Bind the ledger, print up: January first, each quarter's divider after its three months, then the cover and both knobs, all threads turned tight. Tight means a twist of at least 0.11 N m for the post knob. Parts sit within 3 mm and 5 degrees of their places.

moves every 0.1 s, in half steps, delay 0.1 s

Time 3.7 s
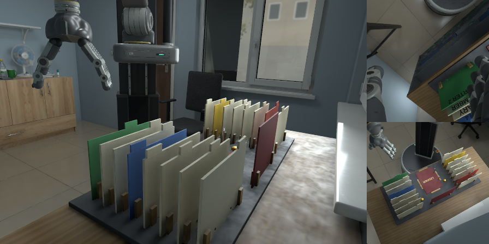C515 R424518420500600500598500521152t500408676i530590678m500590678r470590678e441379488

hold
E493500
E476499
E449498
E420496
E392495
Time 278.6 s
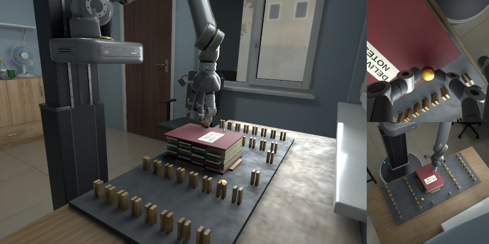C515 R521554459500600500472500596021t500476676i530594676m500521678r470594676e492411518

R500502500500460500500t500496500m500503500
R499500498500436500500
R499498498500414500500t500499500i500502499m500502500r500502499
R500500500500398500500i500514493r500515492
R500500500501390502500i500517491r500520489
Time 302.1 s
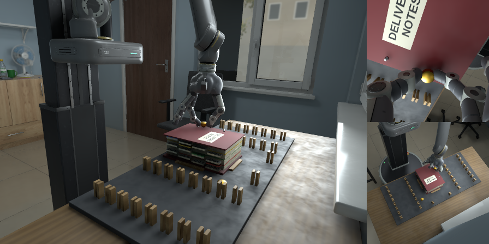C515 R521555458500600500405500531017t500479675i530599674m500519678r470600674e492403505

R502498509500528500500
R503498510502514499500r500496501
R503498510502504499500
hold
hold
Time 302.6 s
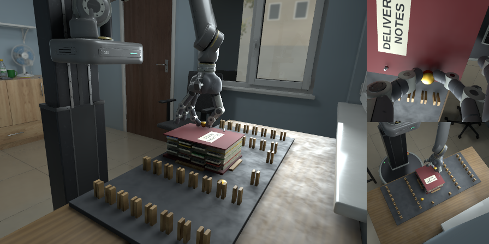C515 R521554458500600500410500543016t500479675i530594676m500518677r470594676e492404507

Rt500513495m500479491
R502496509t500501500m500499500
Rt500498500m500501500
R502494509t500498500m500502500
R502482506t500497499m500502499
R500474500500496500500t500494499i500509496m500506499r500509496
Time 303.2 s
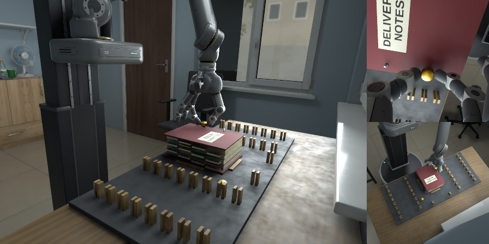C515 R521552459500600500410500543023t500476676i530594676m500522678r470594676e491403508

R500476490500490500500t500494500i500519490m500507500r500516492
R500486482500480500500i500520489m500505500r500521488
R503492469500462500500i500517488r500519487
R504496455500442500500i500513490r500514490
R504498439500422500500i500509492r500509493
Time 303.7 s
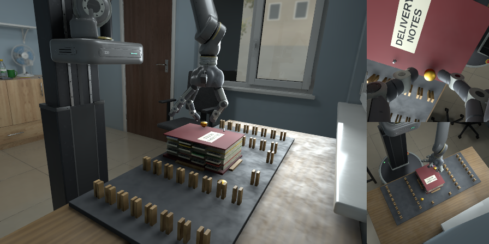C515 R522549454500600500402500521034t500470675i530616664m500528678r470617663e489399503

R505500428500408500500i500506495r500505496
R507498421500402500500
R509498420500398500500r500502498
R508498418500394500500
R508498416500390500500
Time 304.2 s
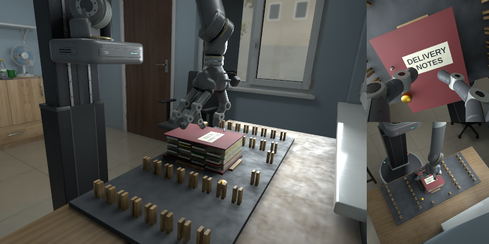C515 R524549433500600500424500435034t500470676i530624657m500528678r470624657e492397479

R507498414500390500500
R507498414500390500500
R507498414500390500500
R508498416500392500500
R508498418500396500500
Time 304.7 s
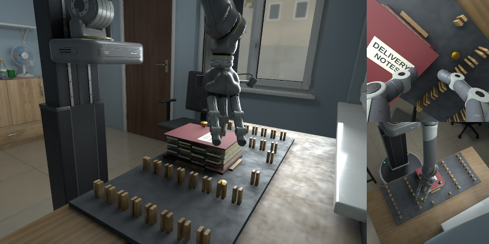C515 R526548409500600500520500402034t500470676i530624657m500528678r470625657e488397453

R507498424502402499500
R505498437502418499500
R504498448499432498500
R503498463499450498500
R502500475500468500500
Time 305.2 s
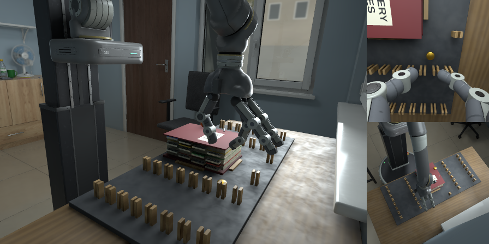C515 R528548391500600500587500450034t500470676i530624657m500528678r470625657e481402432

R501500486500484500500
hold
hold
hold
R501512504500498500500
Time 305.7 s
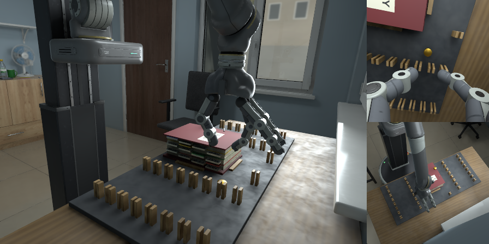C515 R528548389500600500590500457034t500470676i530624657m500528678r470625657e481402431

R505528509500496500500
R506546511
R505560509500498500500
R503572503500498500500
R500576500
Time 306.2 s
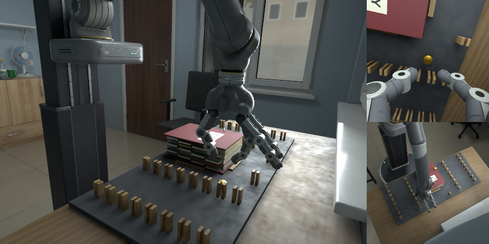C515 R529561391500600500591500459034t500470676i530624657m500528678r470625657e486411428

R500568500
R500552500
R498536501
R500526500
R500514500
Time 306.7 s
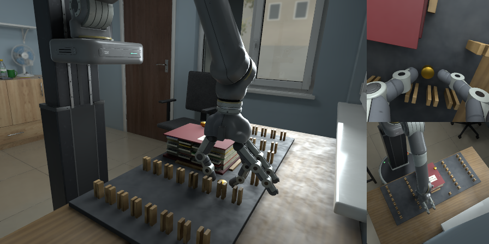C515 R529575391500600500591500459034t500470676i530624657m500528678r470625657e490421424

hold
hold
hold
Rt500503500m500497500
Rt500504500m500496500
hold
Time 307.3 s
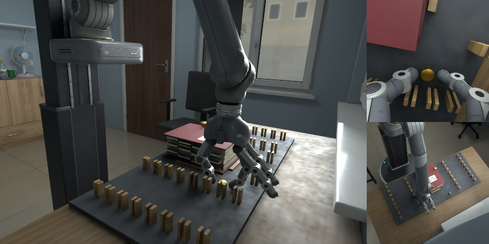C515 R529576391500600500591500459031t500472676i530624657m500526678r470625657e490422424

Rt500504500m500496500
Rt500504500m500496500
Rt500504500m500496500
Rt500504500m500496500
Rt500501500m500498500r500500501
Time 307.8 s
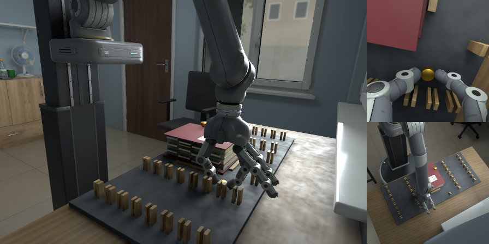C515 R529575391500600500591500459023t500476676i530624657m500522678r470625657e490422424

Rt500504498i500496503m500492497r500496504
Rt500508497i500493506m500487495r500493506
R502498499i500492506m500486495r500491508
R502488499t500509497i500492506r500490508
R500476500i500492506r500493505
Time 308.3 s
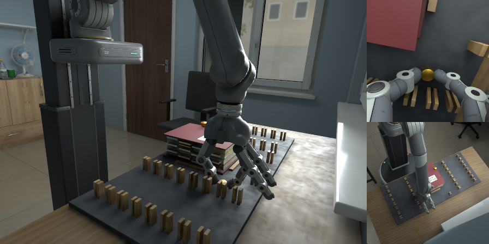C515 R529575391500600500591500459020t500477675i530616664m500520677r470615665e490421424

R498456501i500492505r500494504
R500438500i500492505r500496503
R500424500i500492505r500495503
R500418500i500492505
R498430501i500492505r500498501
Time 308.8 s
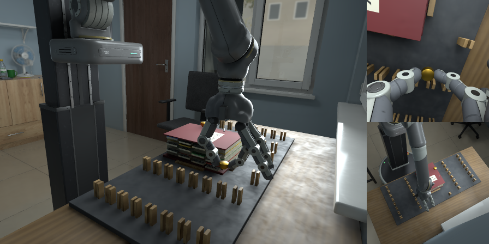C515 R529557391500600500591500459020t500477675i530604671m500520677r470606671e484408429

R498446501500498500500i500491504r500497501
R502464506501486502500i500493503r500496502
R504476515501472502500
R507488530500460500500i500498501r500495503
R511494545500446500500
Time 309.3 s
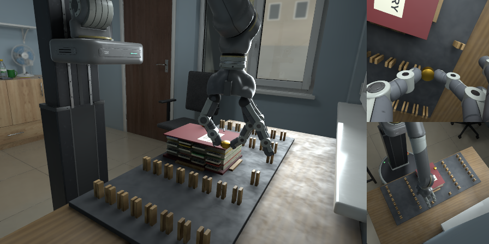C515 R530548395500600500597500478020t500477675i530595676m500520677r470601674e480401432

R514500561498430501500
R517502571498418501500
R518500578500410500500
R518498578501408502500e503492513
R518500578501408502500e506494513
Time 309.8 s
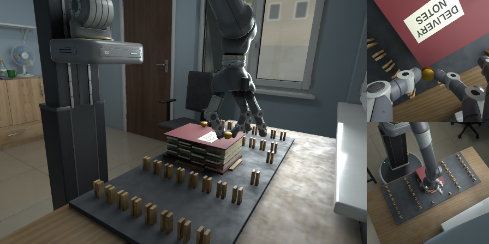C515 R534548412500600500589500546020t500477675i530594676m500520677r470599675e480399434

R519500580500408500500e505496512
R519500580502408499500e503498510
R518500578502408499500e506502508
R518500578500408500500
R518500576500410500500
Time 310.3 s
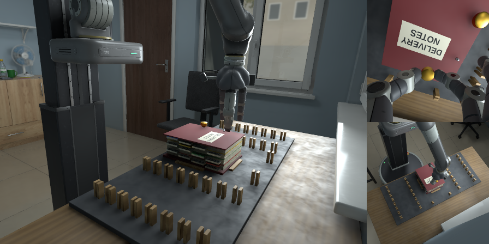C515 R539548434500600500519500598020t500477675i530594676m500520677r470598675e481398438

R515500568501420502500
R512500555501436502500
R510498541502454499500
R507498528502468499500
R503500513500484500500
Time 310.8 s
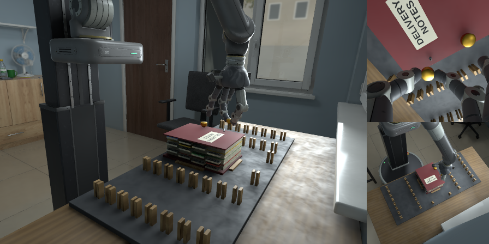C515 R543548450500600500457500590020t500477675i530594676m500520677r470598675e484400439

hold
hold
hold
R489506496
R480512491
R475514489
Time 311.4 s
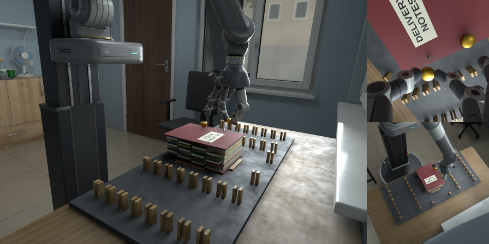C515 R542548450500600500453500588020t500477675i530594676m500520677r470598675e484400439

R480512488
R486512493500498500500
R495512497
R499508498
hold
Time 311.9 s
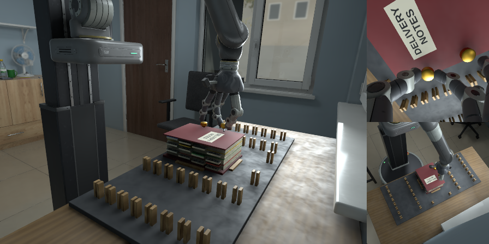C515 R538552448500600500453500588020t500477675i530594676m500520677r470598675e484401438

R502500499
R503502500
R501502502
R498502501
hold
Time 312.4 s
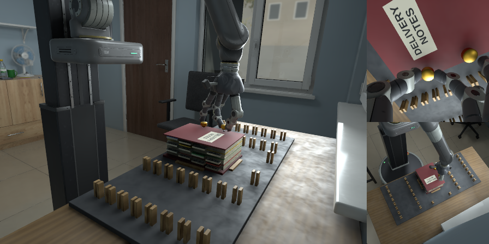C515 R538553448500600500453500588020t500477675i530594676m500520677r470598675e485401438

R500502500
R500502500
hold
hold
R500500500500522500500
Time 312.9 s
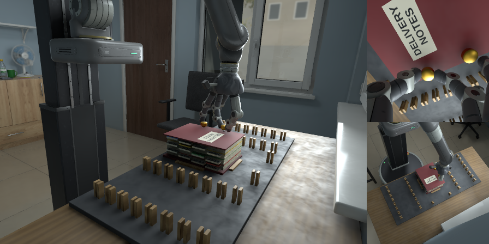C515 R538553448500600500453500588020t500477675i530594676m500520677r470598675e485402438

R501500502500550500500
R501500502500578500500t500508498m500489497
R501500502500602500500t500507498
R501500502500612500500
R501500502500614500500
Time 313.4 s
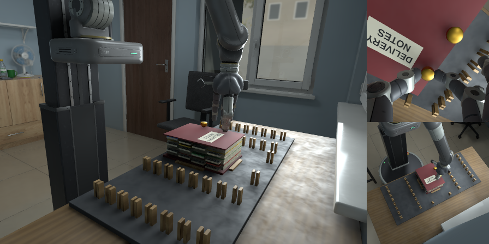C515 R538553448500600500519500598020t500477676i530594676m500520678r470598675e487400444

R500500500500614500500
R500500500500614500500
R500500500500614500500
R500500500500612500500
R501500502500612500500
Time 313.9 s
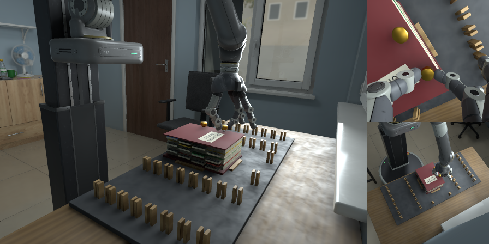C515 R538553448500600500599500517020t500477676i530594676m500520678r470598675e490398457

R500500500500612500500
R500502500500612500500
R500502500500612500500e513506554
R501500502500612500500
R501500502500614500500
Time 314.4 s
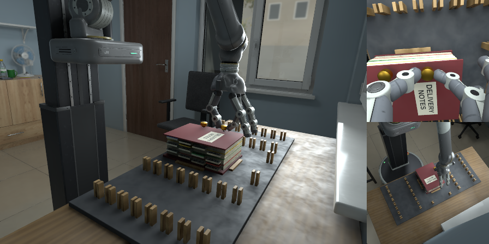C515 R538553448500600500560500420020t500477676i530594676m500520678r470598675e493399471

R500502500500614500500
R500500500500612500500
R501500502500612500500
R501502502500612500500
R501502502500614500500
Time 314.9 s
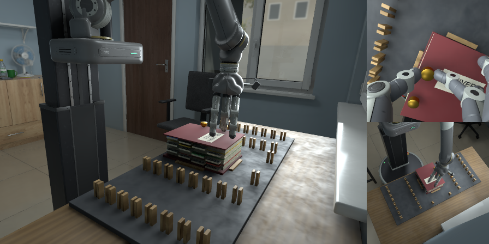C515 R538553448500600500456500410020t500477676i530594676m500520678r470598675e496403485

R500502500500614500500
R500500500500612500500
R500500500500608500500
R501502502500590500500
R501502502500568500500
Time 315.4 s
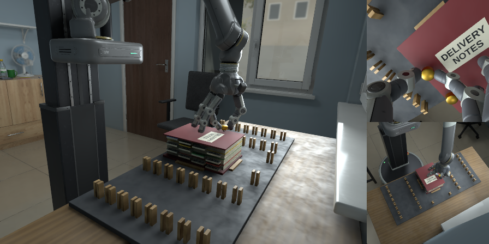C515 R538554448500600500400500490020t500478675i530594676m500521678r470598675e498409499

R500500500500536500500
R500500500500510500500
hold
hold
R500502500500496500500t500503499m500494498
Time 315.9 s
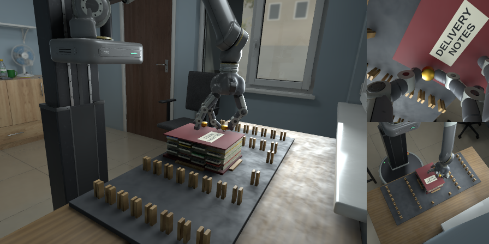C515 R538554448501600500400501507020t500478675i530594676m500521678r470598675e499411501

R499502498500494500500t500499500m500500501
R499500498500492500500t500498500m500501500
R499500498498484501500t500497500m500503500
R500500500498462501500
R500500500501436502500
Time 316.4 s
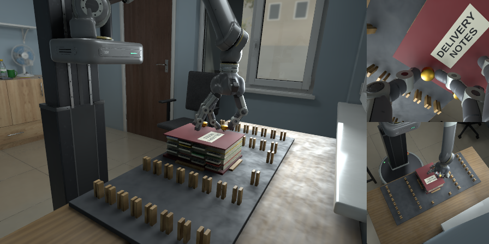C515 R538554448500600499401500490025t500475676i530594676m500523678r470598675e498410499

R499500498501412502500i500507497m500502500r500506497
R499500498500398500500t500499500i500516491m500501500r500514491
R498500501502392499500i500517491r500519488
R500500500502390499500i500516490r500517488
R500500497500390500500i500514490r500513490
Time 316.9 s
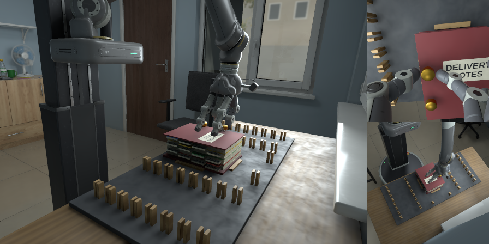C515 R538554448500600500443500418028t500474676i530610668m500525678r470614666e497404488

R500498500500390500500i500512491r500508493
R500500503500390500500i500509493
R500500500501390502500
R499500498501390502500
R502498499500392500500
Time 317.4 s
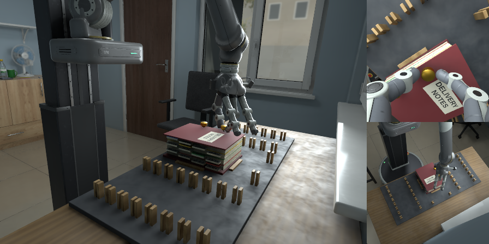C515 R538554448500600500554500416028t500474676i530625657m500525678r470624657e494399472

R500498500500392500500
R500500500500392500500
R500502500501392502500
R500500500501390502500
R500500500500392500500
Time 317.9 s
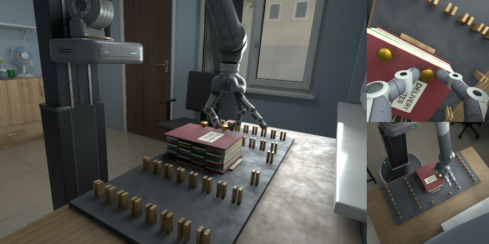C515 R539554448500600500600500507028t500474676i530625657m500525678r470624657e491399459

R497500500500392500500
R498500501500392500500
R500500500500392500500
R500500500501390502500
R499500498501390502500
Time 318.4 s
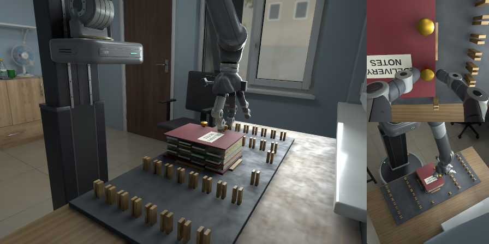C515 R538554448500600499552500585028t500474676i530625657m500525678r470624657e489399450

R499500498500392500500
R498500501500396500500e492508468
R500500500500412500500
R500500500500434500500
R500500500500464500500
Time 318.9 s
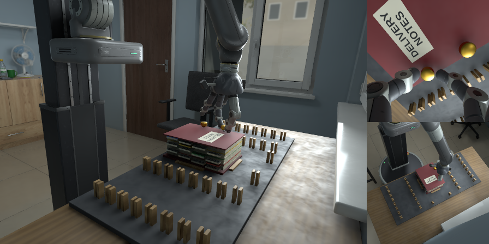C515 R538554448500600500456500590028t500474676i530625657m500525678r470624657e485402439

hold
hold
hold
Rt500504500m500495499
R500500500500504500500m500494499
Rt500504500m500494500
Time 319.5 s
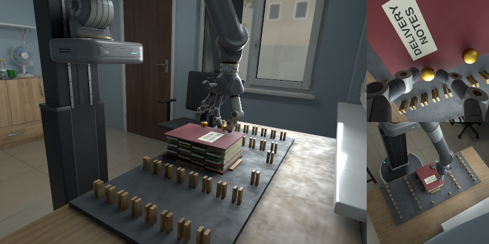C515 R538554448500600500452500588027t500474676i530625657m500524678r470624657e485402438

R500500500500504500500t500499500m500499500
R500498500500506500500t500502499m500496498r500499501
R500500500500512500500t500505498i500496503m500491496r500493506
R500500500500534500500t500508498i500491507m500489496
R500500500500558500500t500508498r500492506
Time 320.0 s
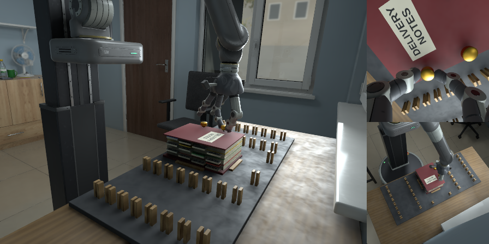C515 R538554449500600500461500592021t500476675i530622659m500520677r470621660e486401440

R500498500500584500500i500492506r500492506
R500498500500604500500i500492506r500492506
R500500500500610500500i500492505r500492505
R500500500500610500500i500492505r500492505
R500498500500610500500i500492505r500492505
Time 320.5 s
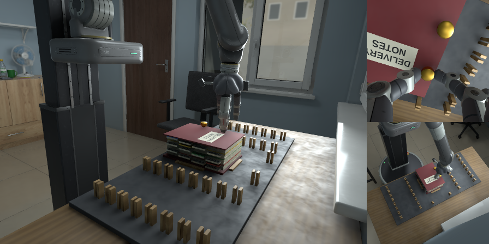C515 R538554448500600500539500592020t500477676i530611668m500520678r470610668e488400447

R500498500500610500500i500492505r500492505
R498500501500610500500i500492505r500492504e511496548
R498500501500610500500
R500500500499610498500
R500500500499610498500r500496502
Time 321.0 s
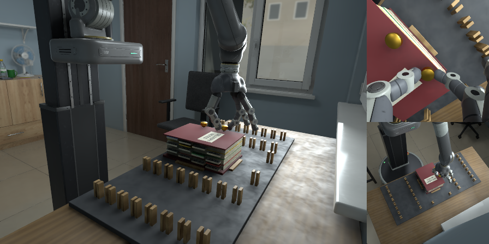C515 R538554448500600500600500499020t500477676i530599675m500520678r470598675e492399461

R500500500500610500500
R500500500500610500500
R500500500500610500500
R500500500500610500500
R500500500500610500500
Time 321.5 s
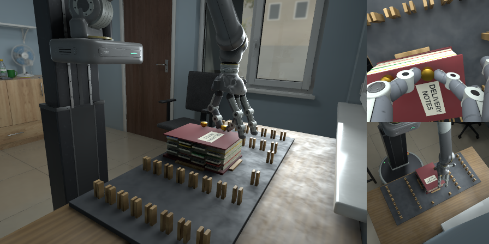C515 R538554448500600500547500412020t500477676i530598675m500520678r470595677e494400473

R500500500499610498500
R500500500499610498500
R500500500500610500500
R500500500500610500500
R500500500498610501500
